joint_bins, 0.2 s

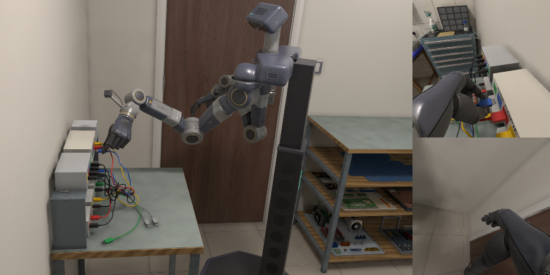R joints 27 5 -3 128 14 -98 -17, 390 -279 133, 0 0 -100, 100 0 0, 96, tips 15 -12 123, 21 106 124, 4 106 125, -13 107 122, -28 104 102. L joints -8 50 42 84 -73 -81 86, 512 519 220, 42 37 -83, 57 -82 -8, 5, tips 14 -32 124, 16 -59 126, 7 -45 62, -10 -43 56, -22 -42 51. Torso joints 661. Base. Camera -224 1760 834, 26 -90 -36, -95 -30 8

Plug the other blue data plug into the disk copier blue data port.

128 128 128 128 128 128 128 255 128 128 128 128 128 128 128 128 128 128 128 128 128 128 128 130 130 128 124 128 129 129 0 128 128 128 128 128 128 128 128 128 128 128 128 128 128 128 128 128 128 128
